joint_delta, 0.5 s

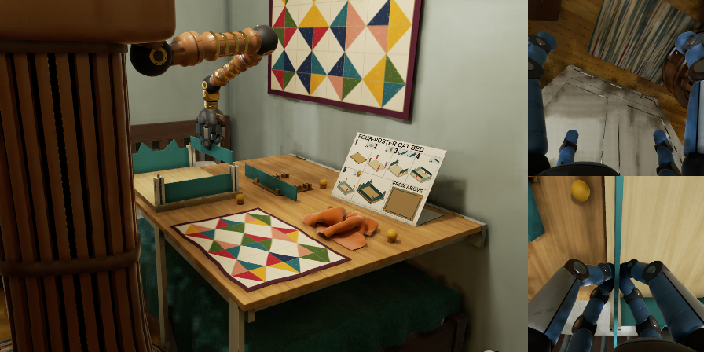R joints 67 99 -116 102 92 -58 -34, 650 -470 174, 8 3 -100, 39 92 6, 5, tips 0 -12 177, 12 2 178, 1 13 178, -11 -1 177. L joints -42 47 84 94 -47 -98 43, 664 327 40, 0 0 -100, 0 -100 0, 195, tips 0 110 179, 110 0 179, 0 -110 179, -110 0 179. Torso joints 433. Base. Camera -1393 -290 645, 94 -20 -29, -20 -98 2

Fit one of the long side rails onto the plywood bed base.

R490501500489512482495495t506523484i466482473m485467474r528517479 B500500500
